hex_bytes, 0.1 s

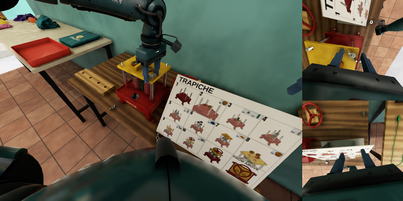R 374 181 187, 11 97 22, 90 0 -44, 50. L 2 270 379, 0 100 -1, -66 -1 -75, 52. Base. Head 6 48. Camera 532, 0 74 67, 100 0 0

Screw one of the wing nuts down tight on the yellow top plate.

8008008008008008008C58008008007FF804563870800800800800800
